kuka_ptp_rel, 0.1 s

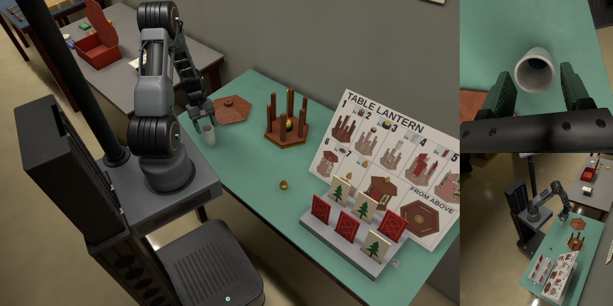R joints -54 45 116 -19 37 -18, 288 248 861, -2 -34 -94, -100 4 0, 58. Torso joints 585. Base. Camera -14 -669 1754, 26 62 -74, 86 -49 -11

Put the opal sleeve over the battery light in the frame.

GRIP(41.5)
